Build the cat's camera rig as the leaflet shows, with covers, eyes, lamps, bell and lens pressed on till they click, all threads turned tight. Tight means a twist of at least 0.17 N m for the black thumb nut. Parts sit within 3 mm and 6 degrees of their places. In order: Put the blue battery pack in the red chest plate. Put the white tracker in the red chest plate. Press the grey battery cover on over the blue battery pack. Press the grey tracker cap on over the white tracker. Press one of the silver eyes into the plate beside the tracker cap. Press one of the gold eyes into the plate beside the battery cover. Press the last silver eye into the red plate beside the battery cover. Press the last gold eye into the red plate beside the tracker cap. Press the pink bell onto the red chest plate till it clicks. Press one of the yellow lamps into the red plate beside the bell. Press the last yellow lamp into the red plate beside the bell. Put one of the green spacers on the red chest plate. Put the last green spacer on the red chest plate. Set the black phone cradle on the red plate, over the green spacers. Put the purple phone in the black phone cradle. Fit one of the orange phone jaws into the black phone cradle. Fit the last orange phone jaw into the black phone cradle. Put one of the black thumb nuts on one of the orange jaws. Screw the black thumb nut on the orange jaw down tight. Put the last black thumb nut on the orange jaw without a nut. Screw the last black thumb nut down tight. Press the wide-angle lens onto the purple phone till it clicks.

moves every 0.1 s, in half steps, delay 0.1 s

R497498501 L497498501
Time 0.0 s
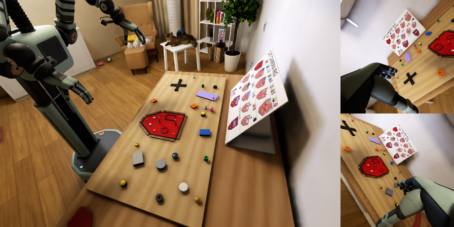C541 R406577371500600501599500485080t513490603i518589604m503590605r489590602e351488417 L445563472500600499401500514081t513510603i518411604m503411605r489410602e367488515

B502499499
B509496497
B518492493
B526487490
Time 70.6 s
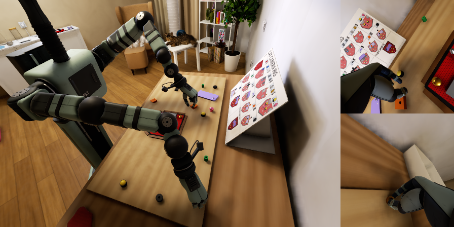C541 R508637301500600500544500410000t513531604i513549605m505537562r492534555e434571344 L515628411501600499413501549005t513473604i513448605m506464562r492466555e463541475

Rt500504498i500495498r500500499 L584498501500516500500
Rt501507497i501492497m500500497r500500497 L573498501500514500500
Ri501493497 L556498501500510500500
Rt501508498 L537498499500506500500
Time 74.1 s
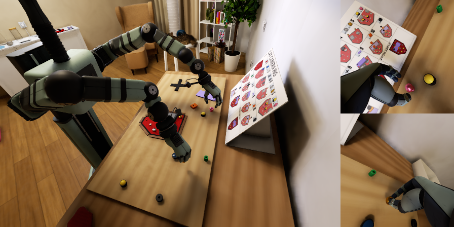C541 R498627336500600500564500423000t513532604i514546605m505537556r492535550e427546339 L540628412499600500421500562037t512486605i520436605m505437605r492466555e468552466

R470500619500478500500 Lt501500500i500502500m500502500r500500501
R469506617500478500500 Lt500497500i500504500r500500501
R473510606502480501500 Lt500497500i500502500m500502500r500500501
R477514590501484503500 Lt499500500
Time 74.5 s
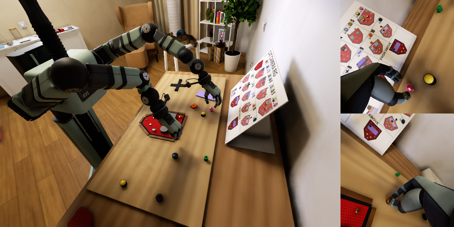C541 R492628363500600500576500435000t513532604i514546605m505537557r492535550e428542348 L540628412499600500421500562033t513483604i520438605m505438605r492466556e468552466

R483520560500488500500 Lt500499500i500501500m500501500
R489524532500492500500
R493516512
hold
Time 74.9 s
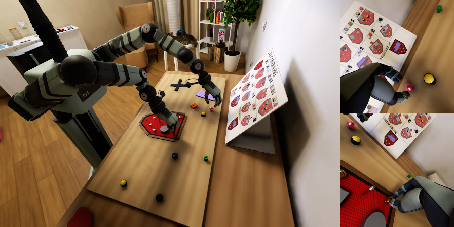C541 R489632375500600500581500441000t513532604i514546605m505537557r492535550e430543355 L540629412499600500421500562030t513482604i520439605m505439605r492466555e468552466

hold
R498498499
R498498499500498500500
R498500499501486498500
R499500497499472497500
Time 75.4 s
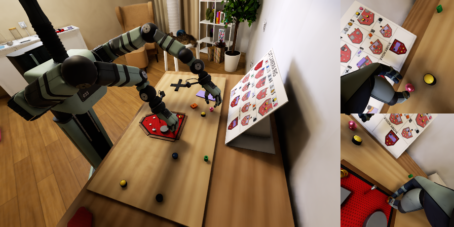C541 R489633375500600500581500442000t513532604i514546605m505537557r492535550e430544355 L540629412499600500421500562030t513482604i520439605m505439605r492466555e468552466

R497500497499464497500
R499498497499462497500
R499500497499462497500
R498500499499466497500t502503499r500500501
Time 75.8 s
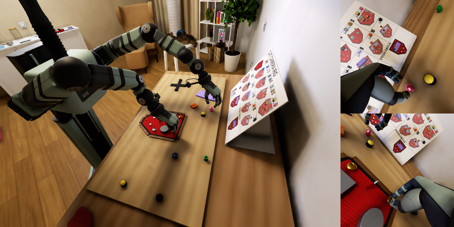C541 R489633374501600499593499463000t513532604i514546605m505537557r492535550e428542349 L540628412499600500421500562030t513482604i520439605m505439605r492466555e468552466

R497498501499480497500
R498498499
hold
hold
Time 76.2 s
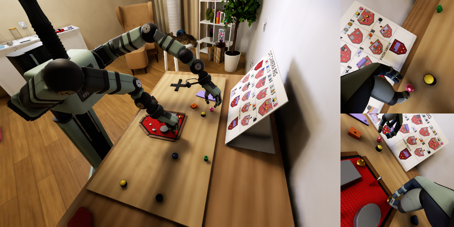C541 R490633374503600499598497479000t513532604i514546605m505537557r492535551e426541344 L540628412499600500421500562030t513482604i520439605m505439605r492466555e468552466

hold
hold
R499498497
R501498498
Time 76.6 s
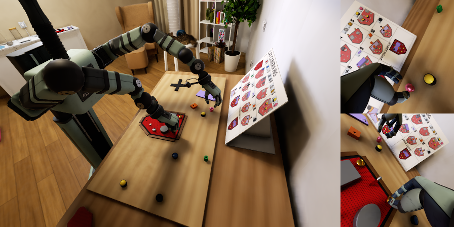C541 R490633374503600499598497479000t514532604i514546605m505537557r492535551e426541344 L540629412499600500421500562030t513482604i520439605m505439605r492466555e468552466

hold
R498500499
Re502510494
hold
